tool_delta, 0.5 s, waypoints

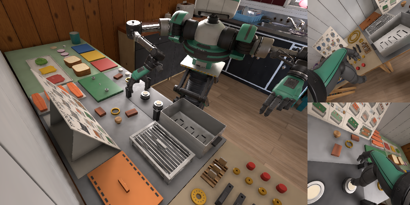R -47 553 754, 2 100 0, -96 2 -27, 65, tips 16 7 124, 23 86 125, 6 87 125, -10 40 66, -21 39 59. L 484 403 475, 0 100 0, 73 0 69, 64, tips 15 -7 125, 24 -86 126, 6 -86 125, -10 -40 66, -22 -39 59. Base. Camera 638, 5 65 76, 100 -7 0

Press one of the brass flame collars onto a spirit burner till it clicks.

R552606533499499422499t500500500i500500500m500500500r500500500l500500500 L500499500500500500501t500500500i500500500m500500500r500500500l500500499 B500500500
